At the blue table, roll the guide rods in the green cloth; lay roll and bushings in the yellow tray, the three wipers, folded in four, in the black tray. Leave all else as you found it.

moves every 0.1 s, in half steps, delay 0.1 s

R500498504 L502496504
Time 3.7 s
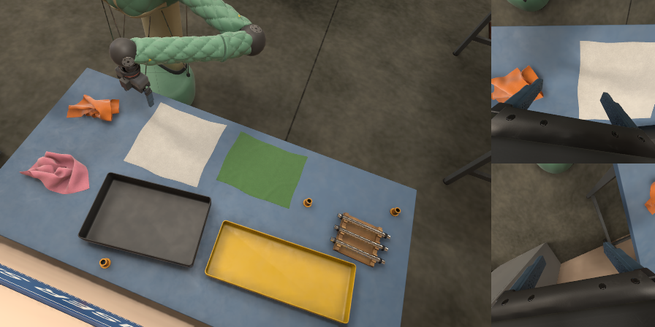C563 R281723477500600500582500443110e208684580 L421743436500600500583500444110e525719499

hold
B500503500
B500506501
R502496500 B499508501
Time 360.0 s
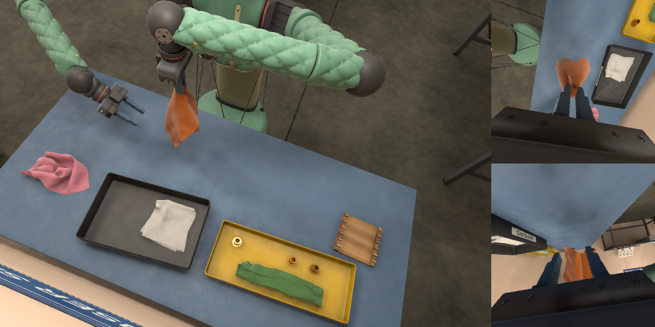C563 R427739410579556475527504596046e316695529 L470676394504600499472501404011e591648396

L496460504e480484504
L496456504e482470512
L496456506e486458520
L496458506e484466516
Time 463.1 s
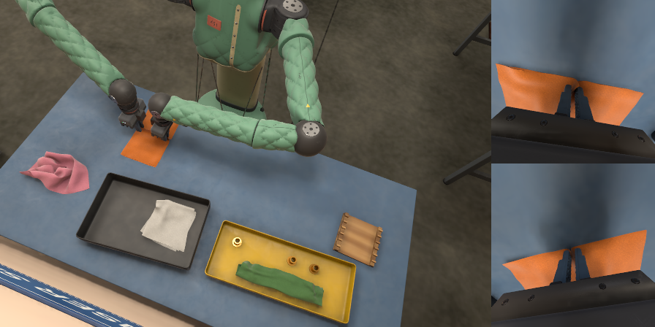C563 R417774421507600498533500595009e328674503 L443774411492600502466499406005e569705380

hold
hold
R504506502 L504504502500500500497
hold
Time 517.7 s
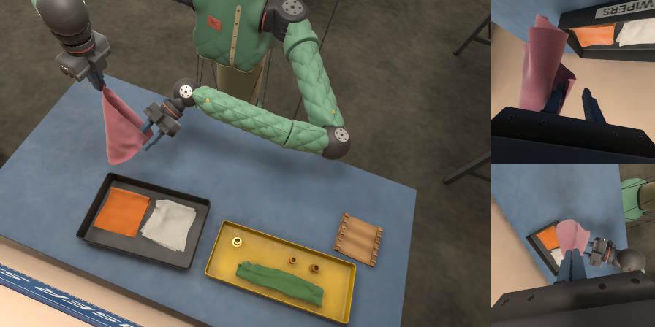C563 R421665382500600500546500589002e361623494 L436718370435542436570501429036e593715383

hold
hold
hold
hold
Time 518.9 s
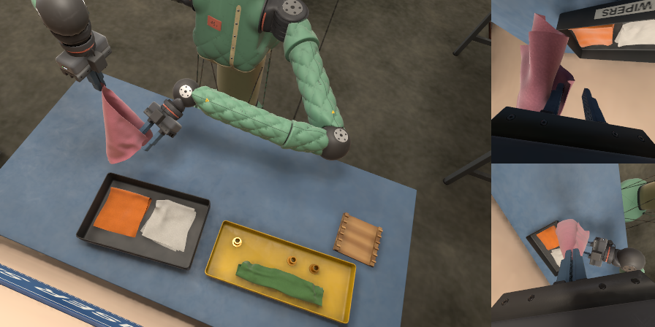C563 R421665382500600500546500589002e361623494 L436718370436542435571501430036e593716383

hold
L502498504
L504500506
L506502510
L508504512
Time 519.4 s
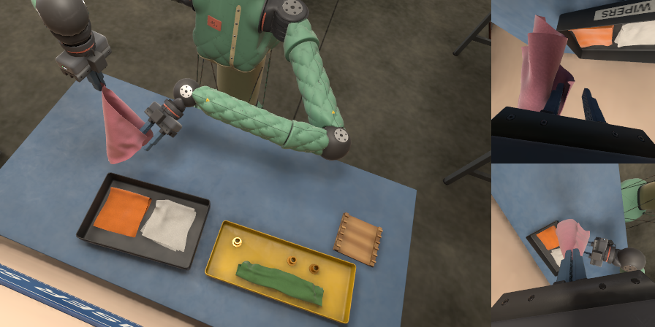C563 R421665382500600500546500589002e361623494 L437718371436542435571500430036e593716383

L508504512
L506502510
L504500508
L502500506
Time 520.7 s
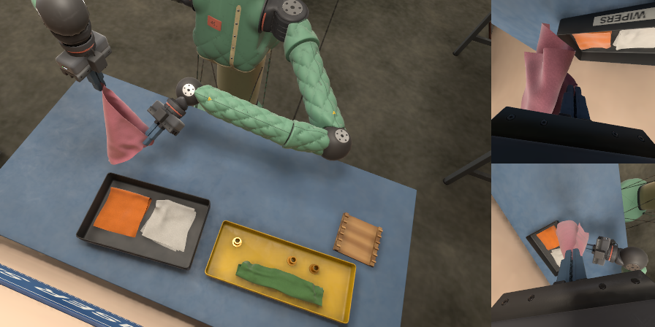C563 R421665382500600500546500589002e361623494 L438720373436542435571501430002e594717384

hold
hold
hold
hold
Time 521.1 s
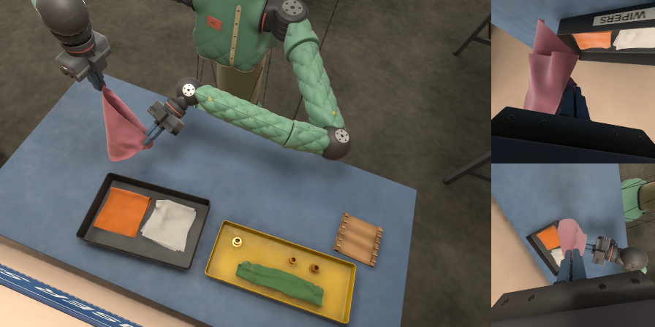C563 R421665382500600500546500589002e361623494 L438720373436542435571501430002e594717384

hold
hold
hold
hold
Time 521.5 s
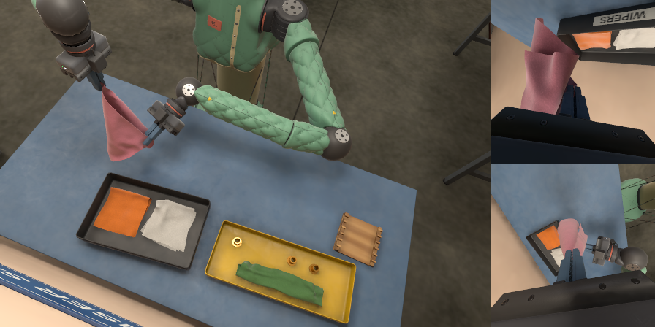C563 R421665382500600500546500589002e361623494 L438720373436542435571501430002e594717384

hold
hold
hold
hold
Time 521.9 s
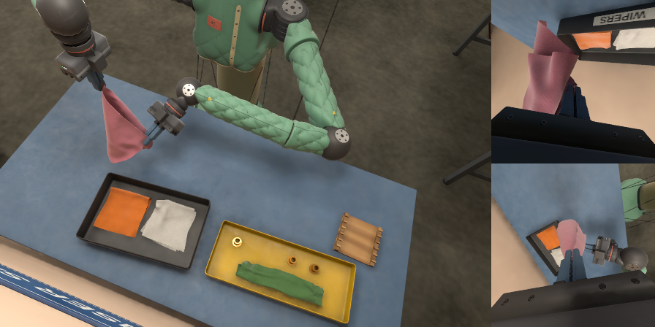C563 R421665382500600500546500589002e361623494 L438720373436542435571501430002e594717384

hold
hold
hold
hold
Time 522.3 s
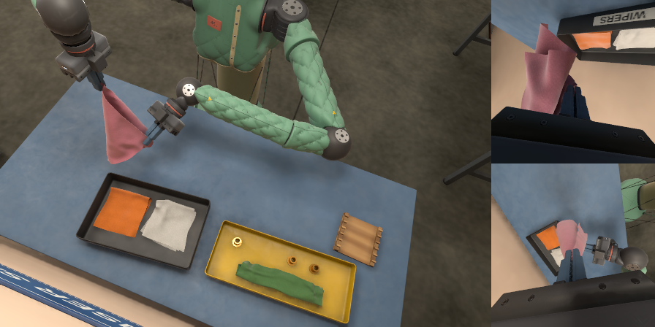C563 R421665382500600500546500589002e361623494 L438720373436542435571501430002e594717384

hold
hold
hold
hold
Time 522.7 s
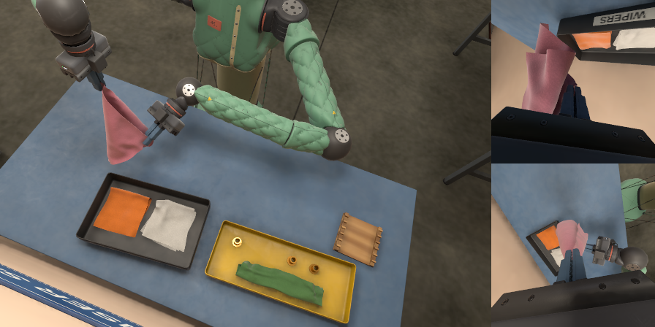C563 R421665382500600500546500589002e361623494 L438720373436542435571501430002e594717384

hold
hold
hold
hold
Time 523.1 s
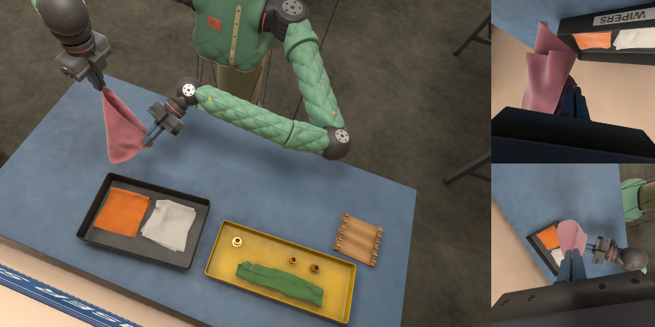C563 R421665382500600500546500589002e361623494 L438720373436542435571501430002e594717384

hold
hold
hold
hold
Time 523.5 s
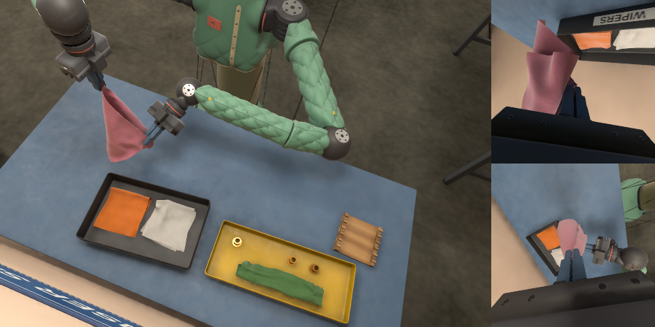C563 R421665382500600500546500589002e361623494 L438720373436542435571501430002e594717384

hold
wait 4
R502496502500498500500 L504496506502500498500
R504494500500494500500 L508496512504500496500
R506490498500488500500 L514492520506498494500
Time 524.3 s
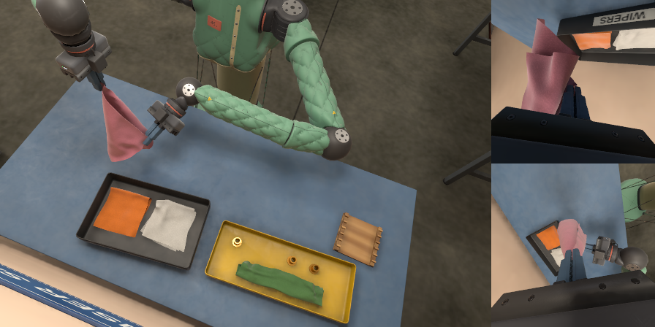C563 R421665382500600500546500589002e362623494 L438720373436543436571501430002e594717384

R506488496500482500500 L520490528510496492500
R508486494500478500500 L524486536514494490500e496478498
R510488494500474500500 L525486540516494490500e496474498
R512488494500474500500 L527486542518494488500
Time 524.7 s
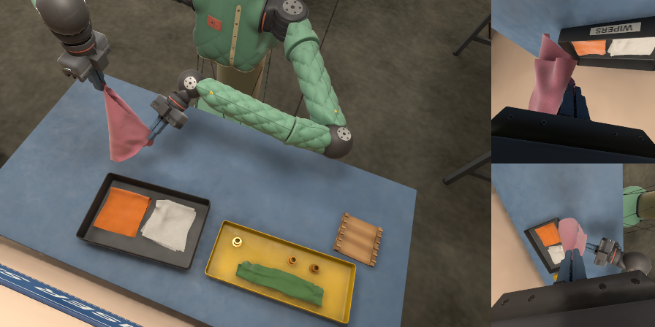C563 R422663380500600500534500594002e362623492 L442718379440550438573502432002e595713384

R512492492500472500500 L529488542518494488500
R512490492498472500500 L525482540518494488500
R512494492498474500500 L525484540518494488500
R512494494500474500500 L525482542518494488500
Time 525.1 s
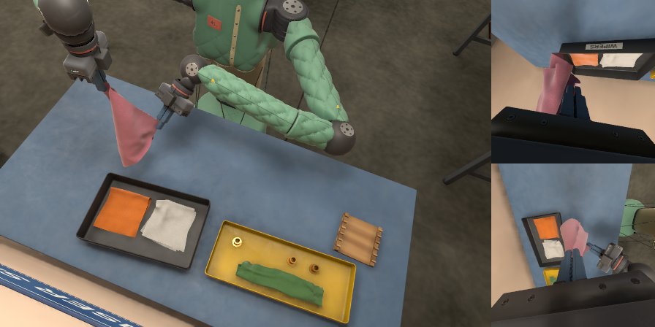C563 R425662378500600500514500599002e364625488 L448716387447563443576505435002e594707383

R512498494500472500500 L525482544518494488500e490474500
R512502492500472500500 L525480544518494488500
R514502492500472500500 L525480544518494486500
R516504492500470500500 L525482544518492486500
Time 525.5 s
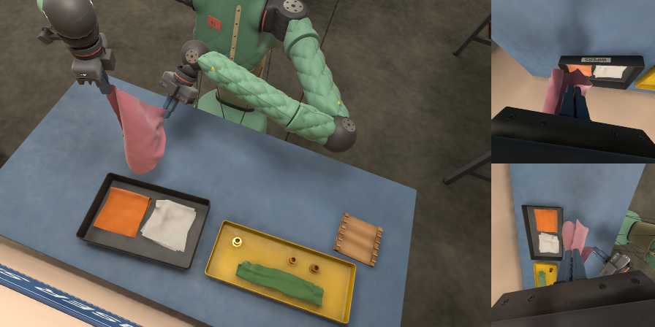C563 R427662376500600500494500600002e365627485 L453712396455574450579507440002e592701383

R518506492500470500500 L525480544518492488500
R518510494500470500500 L525480544518494488500
R518512494498470500500 L523482542520494486500
R518516494498470500500 L523480544520492486500
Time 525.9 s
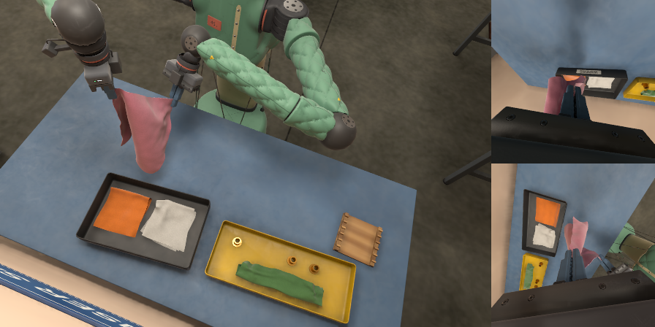C563 R431663374500600500473500596002e366629481 L459709405465584458583507444002e589696382

R518518496500470500500 L521480544520494486500e488480500
R520520496500470500500 L521480542518494486500e496460504
R522524496500470500500 L521480542520494486500e504452506
R522528500500470500500 L519480540520492488500e502460506
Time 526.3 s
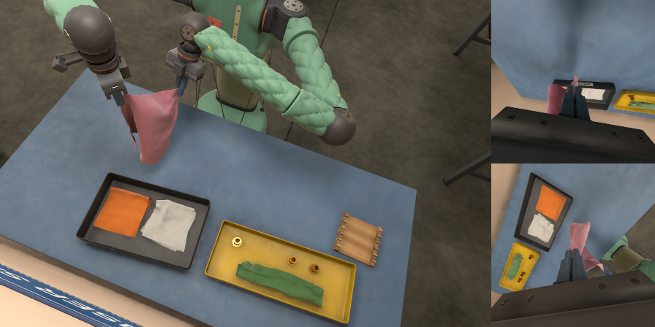C563 R435668372500600500452500588002e366633477 L464705414475592469586507450002e587689383

R524532500500468500500 L520480538520492488500e502460508
R524532502500470500500 L518482536518494488500e504456510
R524534504500470500500 L516482534518494488500e500470506
R526534504500470498500 L516482534520494486500
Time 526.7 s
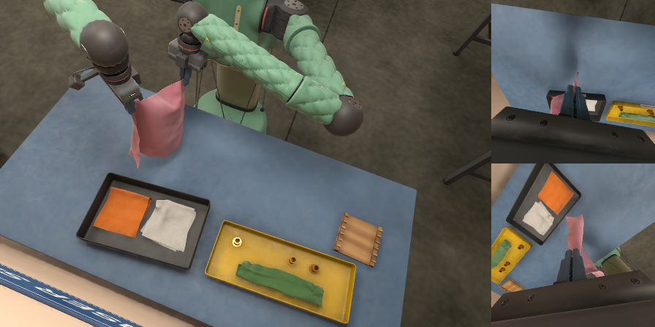C563 R440675372500600500433500575002e366637474 L468702422484597482589506455002e588678385

R526536504500472498500 L516484532520494486500
R526538506500472500500e506526476 L514484528518494488500
R526538510500470500500e506524478 L514484528518494488500e500482504
R526534510500474500500 L514484526516494488500e504472508
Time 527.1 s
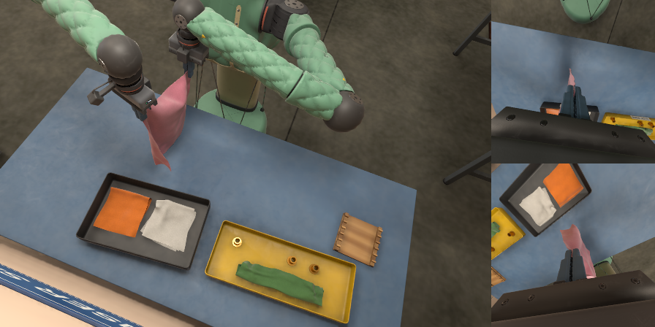C563 R445684373500600500419500558002e366641471 L471699428494600496591504460002e586675385

R524530510500476500500 L510484524514494490500e504476506
R520526510500478500500 L508488520514494492500e500494502
R516522508500482498500 L506490514512496492500e498504498
R512520506500486498500 L506492512508498494500
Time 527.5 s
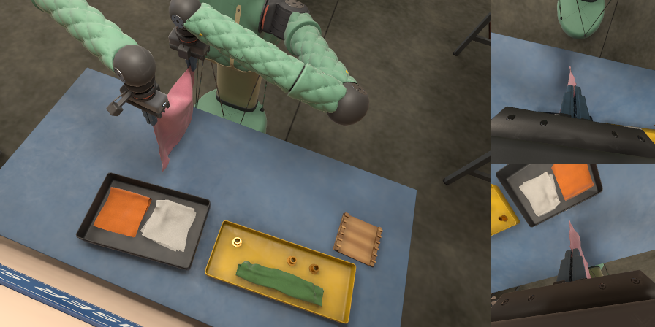C563 R451691374500600500409500542002e366644468 L473696433501600507593501464002e587668387

R510514506500490500500 L504492510506498496500
R508508506498494500500 L502494508504498498500
R504502506498496500500 L500496506502498498500
hold
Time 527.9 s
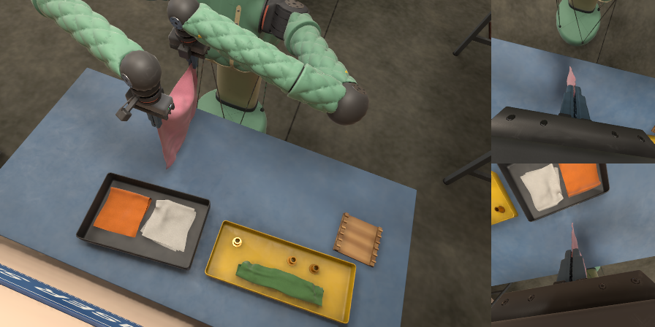C563 R453695375500600500406500535002e366646467 L474695434504599513594500466002e587668387

hold
hold
hold
hold
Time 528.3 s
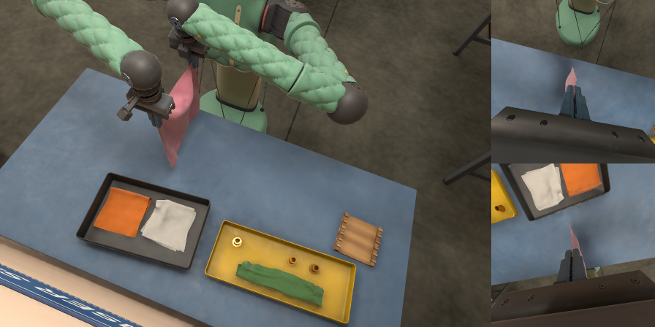C563 R453695375500600500406500534002e366647467 L474695434505599513594500466002e586668387

L500496504
hold
hold
hold
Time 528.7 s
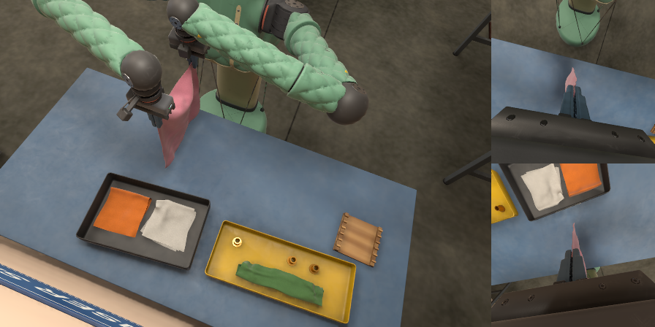C563 R453695375500600500406500534002e366647467 L474695434505599513594500466002e586668387

hold
hold
hold
hold
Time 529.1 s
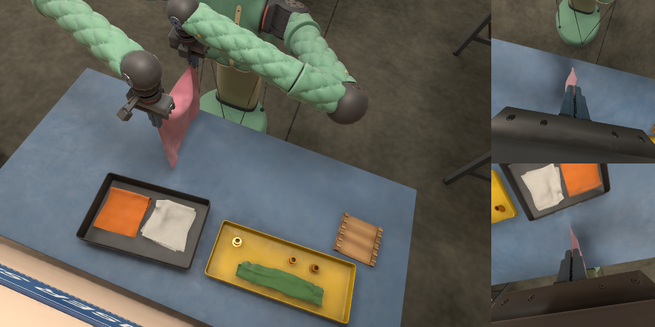C563 R453695375500600500406500534002e366647467 L474695434505599513594500466002e586668387

hold
hold
hold
R498502502 L500502504
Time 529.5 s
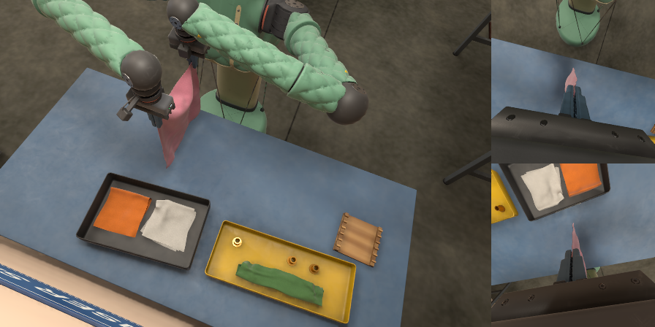C563 R453695375500600500406500534002e366647467 L474695434505599513594500466002e586668387

R496508502 L500508504
R494518502500498500500 L498518506
R494524502 L494526508502500500500
R490532502 L490532510
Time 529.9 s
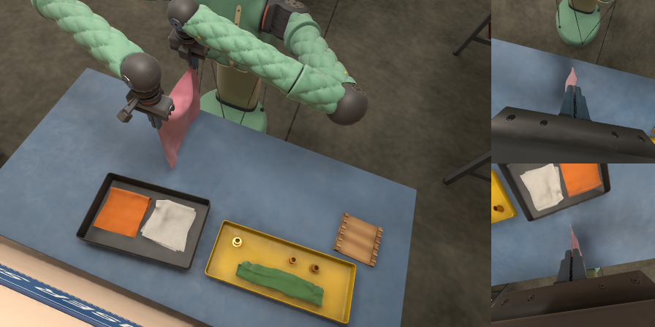C563 R452697375500600500406500534002e365648467 L474697435505599513594500466002e586669387

R486536504 L488536512
R480536508 L484536514
R478532510 L478532514
R476530512 L476532514
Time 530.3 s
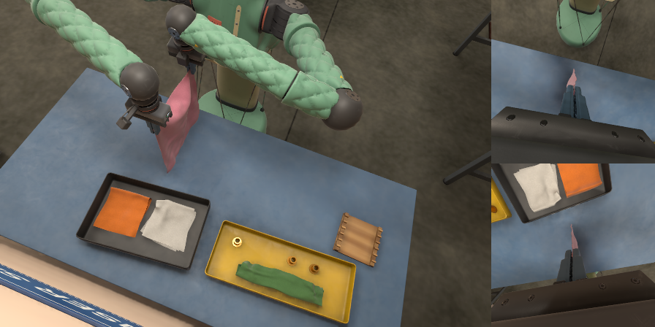C563 R449705375500600500406500533002e362652467 L472705436505599514594500466002e583673385

R474532512 L474532512
R474532512 L474530512500498500500
R474528512 L474528512
R472526514 L472528514
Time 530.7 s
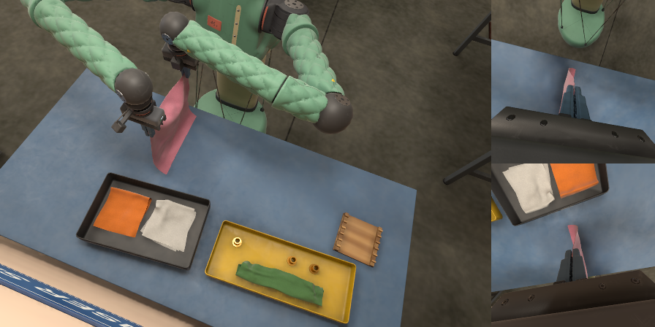C563 R444713377500600500406500533002e357656470 L466712439505599514594500466002e577676384

R472526514 L472528514
R472528514 L472528514
R470528514502500502500 L472528514
R472526512e488516506 L472526514
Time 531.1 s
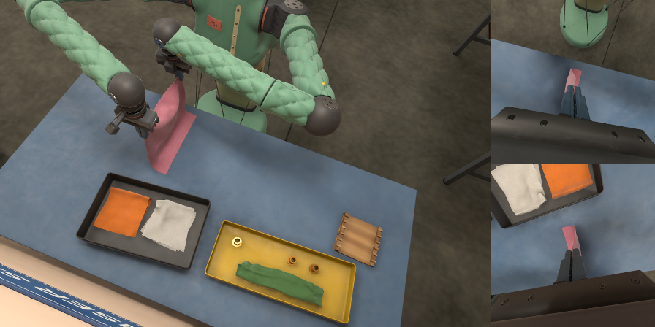C563 R438719379500600500406500533002e352660473 L460719441505599514594500467002e570679382

R474526512 L472528512
R474526514 L472528514
R472528514 L472526514
R472526512 L472526512
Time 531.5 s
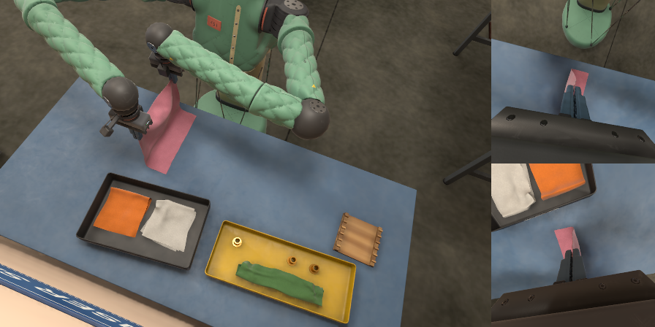C563 R431726382499600500406499533002e348662477 L453726443505599514594500466002e562682382

R474526512 L474528512e472518498
R476526512 L474528512
R474526514 L474526514
R472526514 L474526514
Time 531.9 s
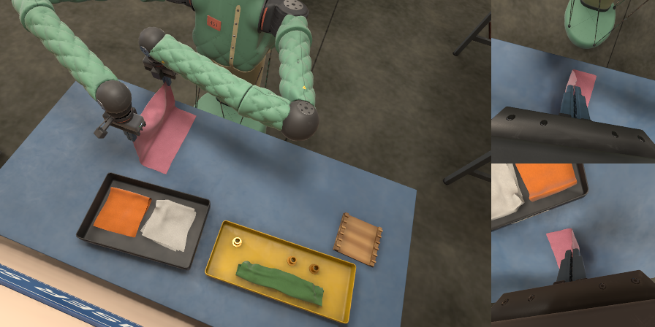C563 R425732384500600501406499533002e344666480 L447732445505599514594500467002e555684381

R472526512 L472526512
R472526512 L472526512
R474526512 L474526512
R476524512 L476524514
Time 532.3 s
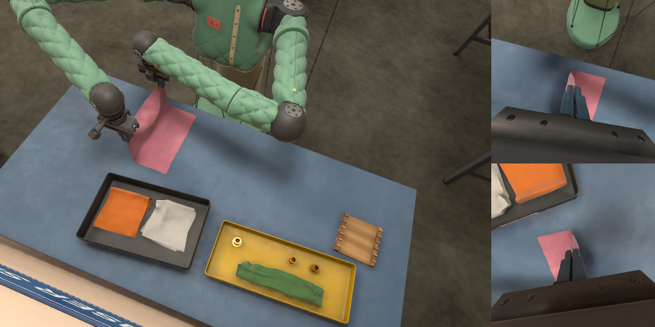C563 R418738386500600500406499533002e340670484 L440738448505599514594500467002e548687381

R478520512 L478520512
R482516510e492514506 L482516508
R486512508e496510502 L486512508
R492506504 L492508506
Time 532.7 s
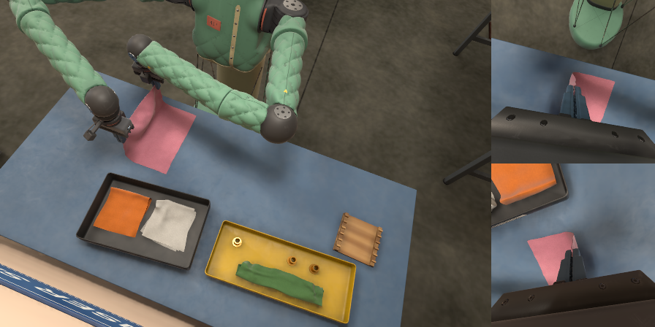C563 R413744388500600500406499533002e337673488 L435743450505599514594500467002e542690382

R496502504 L496504504
hold
R502498502
hold
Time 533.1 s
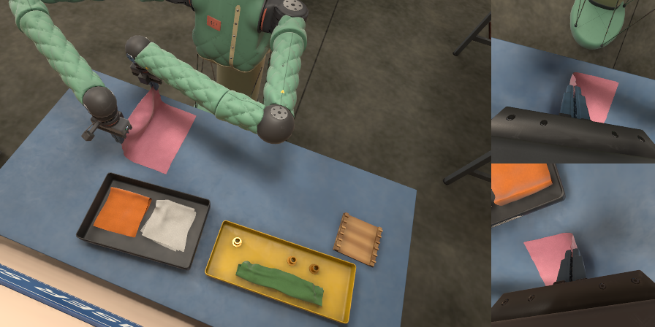C563 R411745389500600500406499533002e336673489 L433745450505599514594500467002e540691382

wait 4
R504496500
hold
hold
hold
L504498502
R506498500 L506498500500500502500
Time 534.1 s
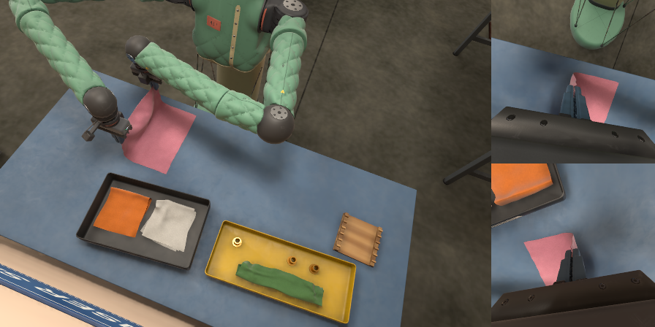C563 R411745389500600500406499533002e336673488 L433745450505599514594500467002e540691382

R510500500500500502500 L510500498500500504500
R518502498502500506500 L516502498502500506500
R522506496502500508500 L522506496502500508500
R526508492502498510500 L526508492502500510500
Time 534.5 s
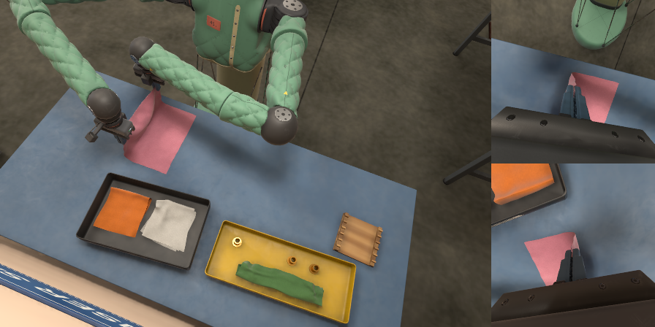C563 R414746388497600501406497534002e337673486 L436746450502599514594503466002e543692381

R528510490504498512500 L528510492504500512500
R528512490504500512500 L528512492504498514500
R528514492504500514500 L528514492504498514500
R528514492504500514500 L526516492506500512500
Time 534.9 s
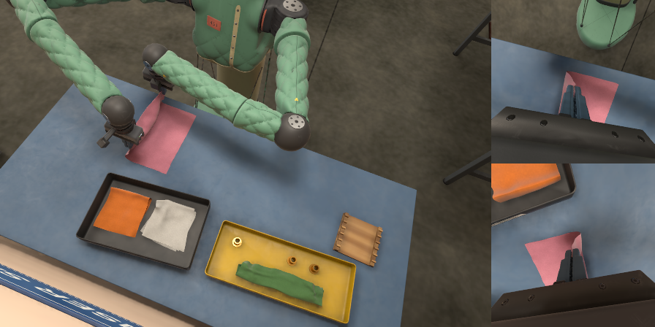C563 R419749386489599504406488533002e343671479 L441749448492598517594513467002e554697380

R526514492506500512500 L526514494506500512500e558534497
R526516492506500512500 L526516492504500514500e558534497
R528514492504500514500 L526516492504500514500e560534501
R528516492504498514500e545502453 L526518494506500514500
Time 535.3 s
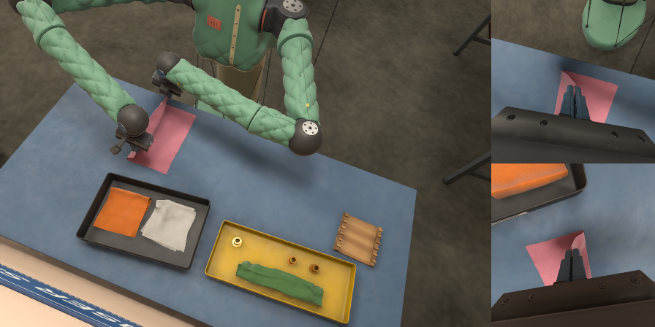C563 R424753384479598507408478532002e350670471 L446753446483597520592523467002e566703379

R526514492504498514500 L526516492506500512500
R526514490504500512500 L526514492504498512500
R526516492504500512500 L524516494504498512500
R524516494504500512500 L522518494504500512500
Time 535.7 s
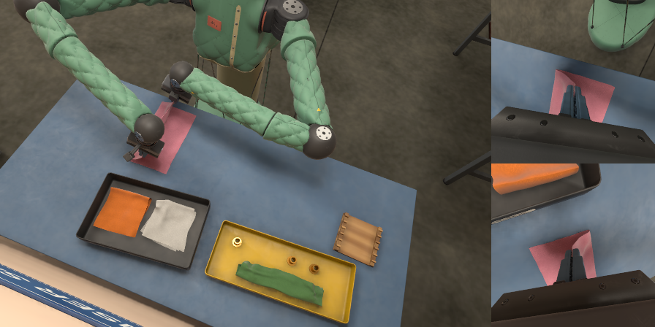C563 R430757382470595510410468531002e358668463 L452757444474594523589532469002e578710380

R524516494504500512500 L524518492504500512500
R524518494506500514500 L524518494504500514500
R524518494506500514500 L522516494506500512500
R524518494504500512500 L522518494506500512500
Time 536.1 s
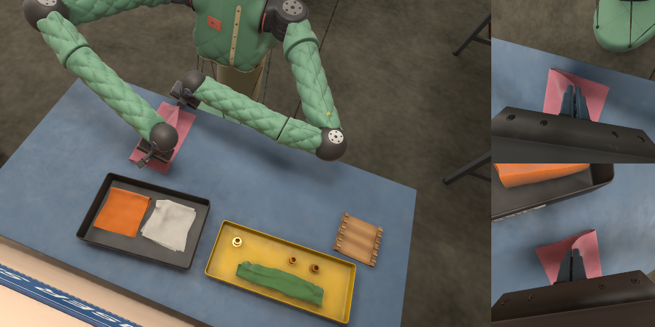C563 R435761380461591514414459529002e367669455 L457761443466590526586541470002e591717383

R522518494504500512500 L520520494504500512500
R520520494504500512500 L520520494504500512500
R518520494504500512500 L520520494504500512500
R518518494502500510500 L518518494504500510500
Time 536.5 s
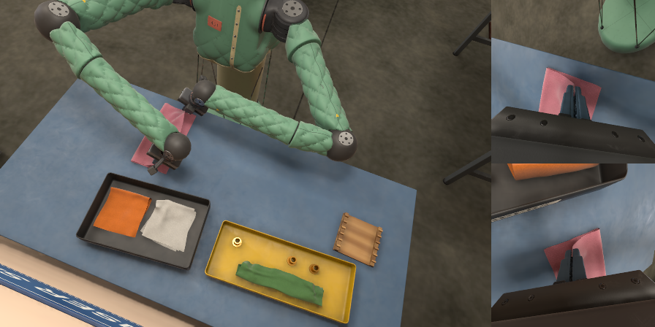C563 R440766379453587516418450528002e376670448 L462766441458586529582550472002e602723387

R518516496502498510500 L516518496504500510500
R512514498502500508500 L512514498502500508500
R508512500502500506500 L510512500502500506500
R506508500 L504508500500500504500
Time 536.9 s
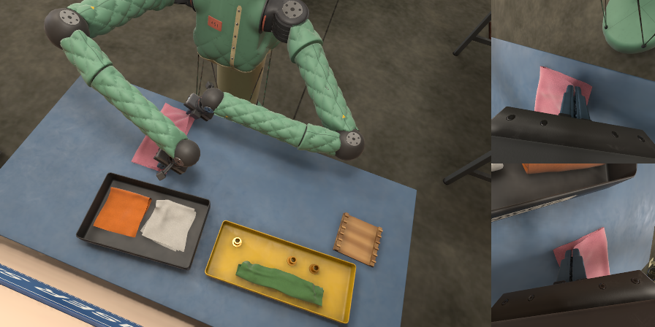C563 R443770377447583518422444527002e383672443 L465769440452582531578556473002e611728391

R504504500502500502500 L502504502
hold
L500498502
hold
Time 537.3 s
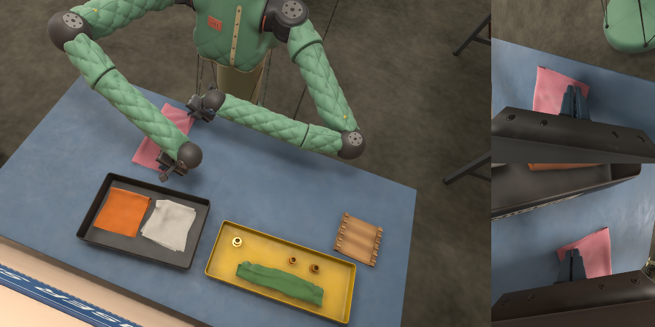C563 R444771377446582519422443526002e385673441 L466771439451581531578557473002e614730392

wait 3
R496496504 L496498502
hold
hold
L498498504
